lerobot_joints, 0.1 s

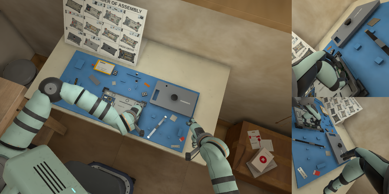R joints 75 108 -62 119 120 -55 15, 467 -345 123, 0 0 -100, 87 50 -1, 81, tips 13 -10 103, 18 89 104, 3 90 105. L joints 111 21 -94 97 88 -91 134, 487 -91 18, 0 0 -100, -100 1 0, 4, tips 15 -27 90, 15 -51 91, 5 -36 58. Torso joints 195. Base. Camera 223 -205 996, 35 10 -93, 36 -93 3
{"right_j1.pos": 74.9, "right_j2.pos": 108.3, "right_j3.pos": -61.7, "right_j4.pos": 118.7, "right_j5.pos": 120.2, "right_j6.pos": -54.8, "right_j7.pos": 15.2, "right_grip.pos": 100, "right_thumb_x.pos": 12.6, "right_thumb_y.pos": -10.4, "right_thumb_z.pos": 103.3, "right_index_x.pos": 17.8, "right_index_y.pos": 89.0, "right_index_z.pos": 104.3, "right_middle_x.pos": 3.4, "right_middle_y.pos": 89.6, "right_middle_z.pos": 105.3, "left_j1.pos": 111.3, "left_j2.pos": 21.4, "left_j3.pos": -93.5, "left_j4.pos": 97.0, "left_j5.pos": 88.1, "left_j6.pos": -91.3, "left_j7.pos": 133.9, "left_grip.pos": 5, "left_thumb_x.pos": 14.8, "left_thumb_y.pos": -27.3, "left_thumb_z.pos": 90.2, "left_index_x.pos": 15.3, "left_index_y.pos": -51.0, "left_index_z.pos": 91.2, "left_middle_x.pos": 5.5, "left_middle_y.pos": -36.3, "left_middle_z.pos": 57.8, "t1.pos": 194.6, "forward.pos": 0.0, "left.pos": 0.0, "turn_left.pos": 0.0}

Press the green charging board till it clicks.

{"right_j1.pos": 74.9, "right_j2.pos": 108.3, "right_j3.pos": -61.7, "right_j4.pos": 118.7, "right_j5.pos": 120.2, "right_j6.pos": -54.8, "right_j7.pos": 15.2, "right_grip.pos": 100, "right_thumb_x.pos": 12.6, "right_thumb_y.pos": -10.3, "right_thumb_z.pos": 103.3, "right_index_x.pos": 17.8, "right_index_y.pos": 89.0, "right_index_z.pos": 104.3, "right_middle_x.pos": 3.4, "right_middle_y.pos": 89.6, "right_middle_z.pos": 105.3, "left_j1.pos": 111.2, "left_j2.pos": 21.7, "left_j3.pos": -93.5, "left_j4.pos": 97.0, "left_j5.pos": 88.1, "left_j6.pos": -91.1, "left_j7.pos": 133.5, "left_grip.pos": 1, "left_thumb_x.pos": 14.8, "left_thumb_y.pos": -29.8, "left_thumb_z.pos": 90.2, "left_index_x.pos": 15.3, "left_index_y.pos": -50.0, "left_index_z.pos": 91.2, "left_middle_x.pos": 5.5, "left_middle_y.pos": -36.4, "left_middle_z.pos": 62.8, "t1.pos": 194.6, "forward.pos": 0.0, "left.pos": 0.0, "turn_left.pos": 0.0}
